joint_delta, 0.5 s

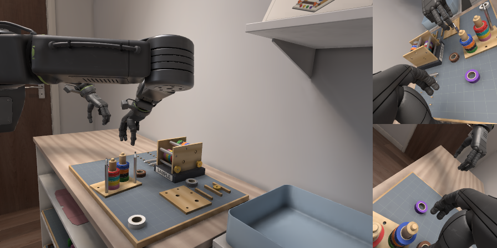R joints 94 42 -106 110 108 -44 -27, 433 -44 172, -6 -1 -100, 6 100 -1, 53, tips 13 6 105, 20 72 105, 5 72 105, -8 34 55, -18 32 50. L joints 80 75 -87 122 93 -49 -15, 440 217 190, 0 0 -100, -53 85 0, 53, tips 12 -6 104, 20 -72 105, 6 -72 105, -8 -34 56, -18 -33 50. Torso joints 729. Base. Camera 19 -768 401, 67 71 -20, 73 -68 6

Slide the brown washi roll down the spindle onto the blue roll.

R366376539245567468220500t500500500i500500500m500500500r500500500l501501500 L501502501502501499501499t500500500i500500500m500500500r500500500l500500500 T499
